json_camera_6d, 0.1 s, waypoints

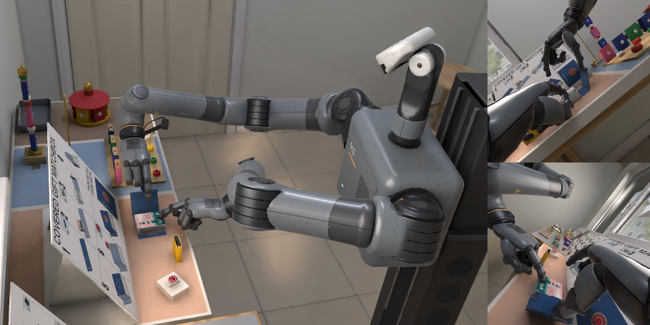R -254 71 1485, 6 98 19, 17 18 -97, 55, tips 16 -3 123, 28 94 125, 6 44 75, -13 40 67. L -159 170 1514, -57 70 42, 81 39 44, 0, tips 35 -77 94, 30 -110 121, 6 -40 64, -13 -38 59. Base. Camera 1781, 8 -81 -58
{"right": {"position": [-0.254, 0.071, 1.485], "rotation": [0.984, -0.091, 0.151, 0.166, 0.181, -0.969], "gripper": 0.055, "thumb": [0.016, -0.003, 0.123], "index": [0.028, 0.094, 0.125], "middle": [0.006, 0.044, 0.075], "ring": [-0.013, 0.040, 0.067]}, "left": {"position": [-0.159, 0.170, 1.514], "rotation": [-0.146, -0.597, 0.789, 0.807, 0.389, 0.444], "gripper": 0.000, "thumb": [0.035, -0.077, 0.094], "index": [0.030, -0.110, 0.121], "middle": [0.006, -0.040, 0.064], "ring": [-0.013, -0.038, 0.059]}, "base": [0.000, 0.000, 0.000]}

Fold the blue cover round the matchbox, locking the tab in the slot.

{"right": {"position": [-0.259, 0.066, 1.500], "rotation": [0.984, -0.097, 0.152, 0.167, 0.180, -0.969], "gripper": 0.071, "thumb": [0.016, -0.015, 0.121], "index": [0.029, 0.105, 0.124], "middle": [0.006, 0.044, 0.076], "ring": [-0.013, 0.041, 0.066]}, "left": {"position": [-0.157, 0.179, 1.521], "rotation": [-0.141, -0.584, 0.800, 0.837, 0.362, 0.412], "gripper": 0.000, "thumb": [0.035, -0.077, 0.094], "index": [0.027, -0.086, 0.126], "middle": [0.006, -0.040, 0.064], "ring": [-0.013, -0.037, 0.060]}, "base": [0.000, 0.000, 0.000]}
